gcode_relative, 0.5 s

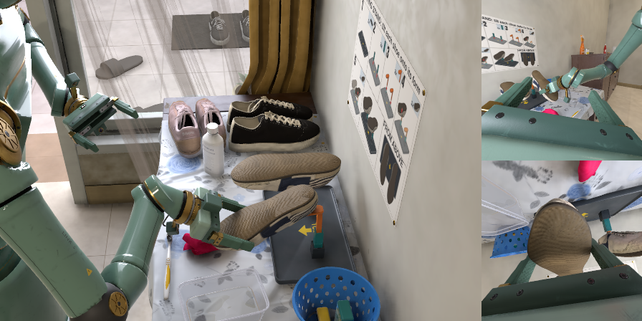R 602 -161 119, 86 -17 -47, 20 98 0, 95. L 368 85 249, 48 -87 12, -83 -49 -26, 108. Base. Camera 354 -1014 1028, 21 75 -63, 96 -27 0

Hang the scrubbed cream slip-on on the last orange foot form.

T1 G91 G1 X31.0 Y-2.7 Z20.6 A3.2 B15.2 C0.2 S85.2
